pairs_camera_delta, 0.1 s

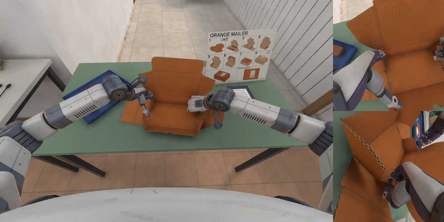R 158 -9 727, 21 10 97, -98 0 21, 0, tips 19 36 105, 20 50 107, 6 45 63, -10 43 56, -22 42 51. L -80 -25 665, 47 67 58, -1 66 -75, 96, tips 15 25 116, 21 -118 117, 4 -118 118, -13 -119 114, -28 -115 93. Base. Head 0 55. Camera 1404, 0 -58 -81

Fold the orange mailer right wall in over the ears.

R: position x=+0 y=+3 z=+4 rotation rx=-0.3 ry=+0.2 rz=-0.2 thumb thumb_x=+1 thumb_y=+10 thumb_z=-5 index index_x=+1 index_y=-8 index_z=-6 middle middle_x=+0 middle_y=+0 middle_z=+0 ring ring_x=+0 ring_y=+0 ring_z=-1 little little_x=+1 little_y=-1 little_z=+1 | L: position x=+14 y=+8 z=+8 rotation rx=-0.5 ry=+0.1 rz=+0.2 thumb thumb_x=+0 thumb_y=+0 thumb_z=+0 index index_x=+0 index_y=+0 index_z=+1 middle middle_x=+0 middle_y=-1 middle_z=+0 ring ring_x=+0 ring_y=+0 ring_z=+0 little little_x=+0 little_y=+0 little_z=+0 | base forward=+0 left=+0 turn_left=+0.0
